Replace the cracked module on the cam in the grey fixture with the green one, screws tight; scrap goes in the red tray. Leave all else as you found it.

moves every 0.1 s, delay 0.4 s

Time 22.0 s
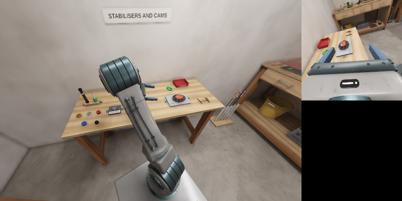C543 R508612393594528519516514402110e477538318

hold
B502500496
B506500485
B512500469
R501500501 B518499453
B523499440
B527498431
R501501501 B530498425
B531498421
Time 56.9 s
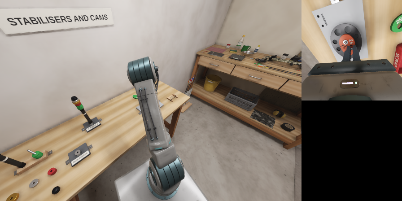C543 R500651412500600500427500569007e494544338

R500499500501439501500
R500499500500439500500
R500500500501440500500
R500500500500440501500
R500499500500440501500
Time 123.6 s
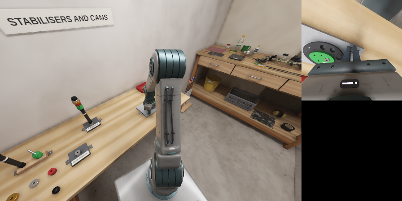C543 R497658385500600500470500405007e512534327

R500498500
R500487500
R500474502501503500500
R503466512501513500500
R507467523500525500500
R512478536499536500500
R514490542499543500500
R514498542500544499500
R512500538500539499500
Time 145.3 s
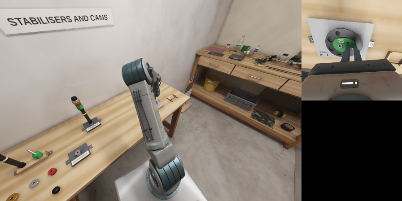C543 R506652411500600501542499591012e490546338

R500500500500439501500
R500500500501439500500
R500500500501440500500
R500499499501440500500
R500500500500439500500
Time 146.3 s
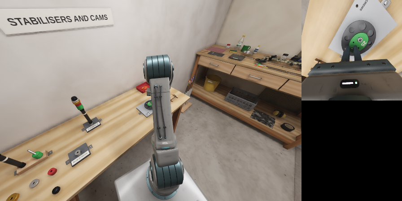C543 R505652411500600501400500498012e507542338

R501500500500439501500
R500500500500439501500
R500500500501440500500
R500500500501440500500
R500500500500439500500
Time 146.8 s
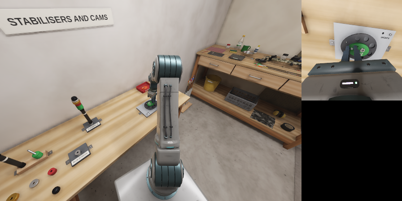C543 R505652411501600500453500412012e515542339

R501500500500439500500
R500500500500439500500
R500500500500440500500
R500500500500452500500
R500500500500475500500
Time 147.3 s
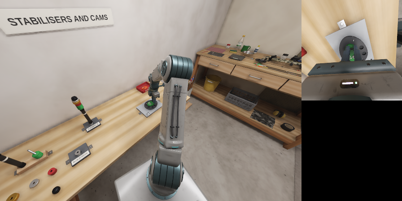C543 R505652411500600500554500416012e524544340

hold
hold
R500500500500500500500
hold
hold
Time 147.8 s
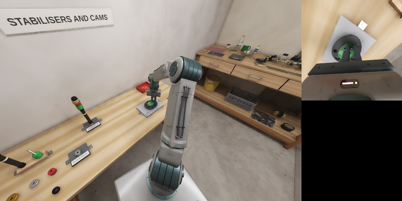C543 R505652411500600501599500485012e531546341

R500500500500524500488
R500500500500547500500
R501500500500560500500
R500500500500561500500
R500500500500561500500
R500500500500561500500
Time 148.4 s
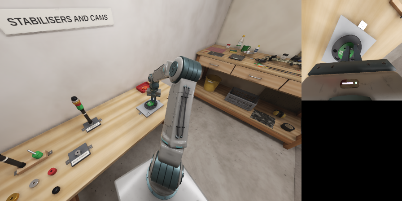C543 R505652411500600500594500466007e529545341

R500500500500561500500
R500500500500561500500
R500500500499560500500
R500500500499560500500
R500500500499561500500
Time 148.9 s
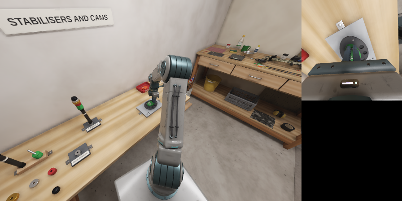C543 R505652411500600501527501404007e521543340

R500500500500561499500
R500500500499561499500
R500500500499560500500
R500500500500560500500
R500500500500561500500
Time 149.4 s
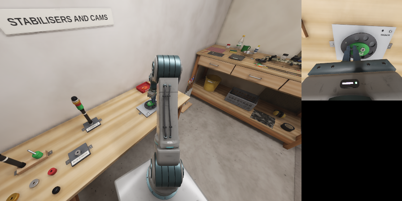C543 R505652411500600500422500438007e511542339

R500500500500561500500
R500500500499561500500
R500500500499560500500
R501500500499561500500
R501500500499561499500
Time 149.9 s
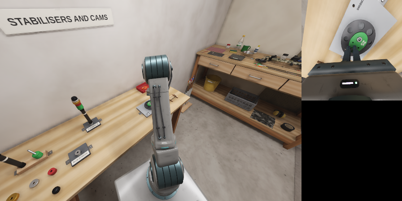C543 R506652411500600501404500527007e504542338

R501500500499561499500
R501500500499560499500
R501500500499560500500
R501500500499560500500
R501500500499561499500
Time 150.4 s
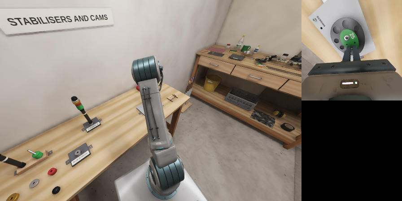C543 R506652411500600500488500599007e493545338

R501500500499561499500
R501500500499557499500
R501500500499537499500
R501500500500515499500
R500500500500503500500
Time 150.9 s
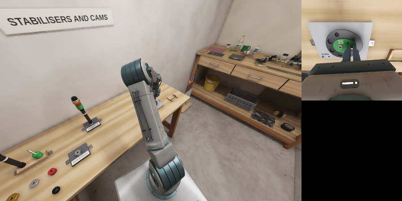C543 R506652411499600500574500568007e485548338

hold
hold
R501500500500499500510
R501500500500499500505
hold
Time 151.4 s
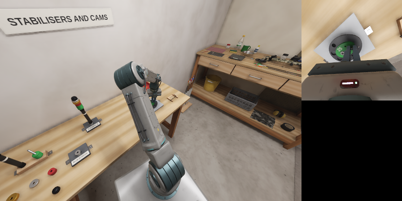C543 R506652411500600500598500519007e480550338

hold
R499500500500488500500
R500500500501465500500
R500500500501447500500
R500500499501440500500
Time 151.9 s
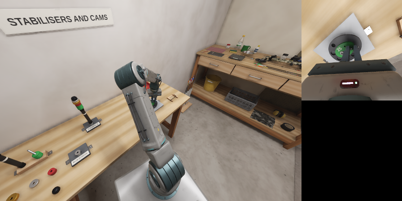C543 R506652411500600500598500520012e480550338

R499500500501439500500
R499500500500439500500
R500500500500439500500
R500500500500440501500
R500500500501440501500
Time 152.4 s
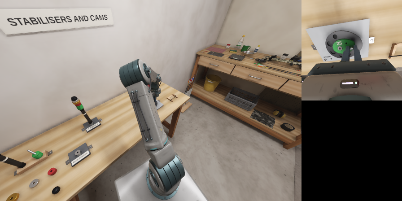C543 R506652411500600501560499580012e488546338

R500500500501439500500
R500500500501439500500
R500499500500439500500
R500499500500440500500
R500500500500440500500
